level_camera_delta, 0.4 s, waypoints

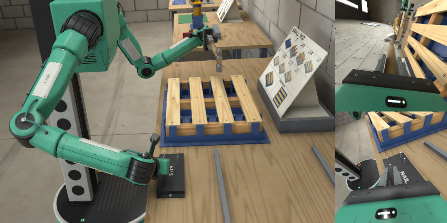R -65 707 1033, 24 46 85, 96 0 -28, 14. L 181 492 1685, 6 0 -100, 0 100 0, 32. Base. Camera 749, -3 45 89, 100 6 0

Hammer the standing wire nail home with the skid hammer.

R500499501500500500500 L478522509497487500468 B500500500
